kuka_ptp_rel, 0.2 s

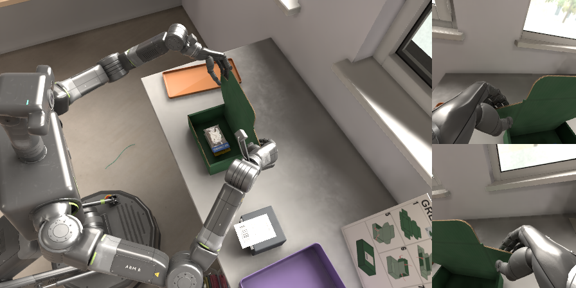R joints 82 38 -44 87 66 -64 62, 684 -148 950, 13 70 -71, 98 -18 0, 19, tips 15 30 124, 21 64 125, 4 64 126, -13 64 121, -27 67 109. L joints 80 33 -37 79 67 -68 51, 697 143 949, 7 -70 -71, -100 -10 0, 20, tips 15 -29 125, 21 -64 126, 4 -65 125, -12 -65 122, -27 -67 109. Torso joints 148. Base. Camera 350 -543 1817, 21 45 -87, 91 -41 1

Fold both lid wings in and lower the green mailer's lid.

R: GRIP(15.3)
R: SET_thumb({thumb_x -0.1, thumb_y 3.3, thumb_z -0.1})
R: SET_index({index_x 0.0, index_y -2.8, index_z 0.3})
R: SET_middle({middle_x -0.2, middle_y -3.9, middle_z -1.3})
R: SET_ring({ring_x 0.0, ring_y -2.9, ring_z 0.0})
R: SET_little({little_x 0.1, little_y -3.8, little_z 0.0})
L: PTP_REL {A1 0.00, A2 -0.02, A3 0.00, A4 -0.05, A5 0.00, A6 0.00, A7 -0.03}
L: GRIP(14.4)
L: SET_thumb({thumb_x 0.2, thumb_y -5.9, thumb_z 0.0})
L: SET_index({index_x 0.0, index_y 4.9, index_z 0.0})
L: SET_middle({middle_x 0.0, middle_y 3.2, middle_z 1.2})
L: SET_ring({ring_x 0.0, ring_y 3.9, ring_z 0.0})
L: SET_little({little_x 0.0, little_y 3.8, little_z 0.0})
